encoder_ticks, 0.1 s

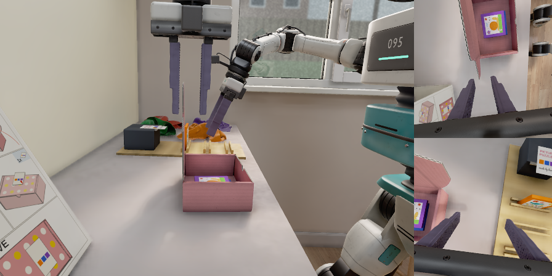R joints 111 48 -116 108 78 -65 63, 545 -229 116, 40 -1 -92, 1 -100 1, 102. L joints 104 15 -91 49 98 -101 -53, 601 151 223, 1 -1 -100, -100 -5 -1, 36. Torso joints 324. Camera 584 652 277, -3 -98 -21, -100 3 3
3310,2590,733,3277,2941,1310,2764,102,3229,2219,1018,2603,3166,904,1447,36,324

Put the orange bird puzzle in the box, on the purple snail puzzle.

3301,2710,711,3339,2809,1364,2769,102,3229,2219,1018,2603,3165,904,1447,36,324
